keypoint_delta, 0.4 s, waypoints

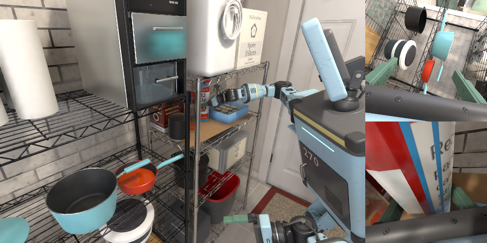R 126 440 1280, -83 39 39, 42 -1 91, 79. L 153 589 444, -94 27 20, -27 -96 5, 110. Camera 663, 0 41 91, 100 0 0

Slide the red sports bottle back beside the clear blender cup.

R500500499503500506497500494 L500500500
